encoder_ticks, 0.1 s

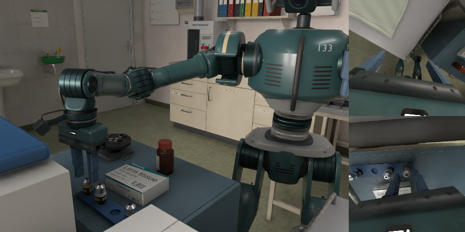R joints 70 47 -53 62 67 -101 19, 562 -419 60, 1 0 -100, -19 -98 0, 37. L joints 126 27 -105 80 -59 98 -129, 484 133 284, 0 0 -100, 0 -100 0, 110. Torso joints 428. Base. Camera 1029 -10 381, -88 -36 -30, -38 92 0
2843,2580,1441,2752,2813,896,2265,37,3481,2355,851,2960,1374,3159,580,110,428,0,0,2048

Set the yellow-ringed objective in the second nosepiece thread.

2820,2578,1441,2750,2809,920,2263,37,3481,2355,851,2961,1374,3159,581,110,428,0,0,2048
